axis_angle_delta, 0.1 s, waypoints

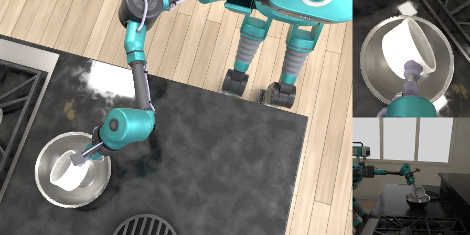R 648 -435 145, 49 -55 -67, -42 -83 37, 0. Camera 734 -176 1060, -27 -7 -96, -27 96 0

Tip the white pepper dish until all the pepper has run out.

position: -0.1 0.1 0.1; rotation: 0.11 -0.68 0.72 0.1
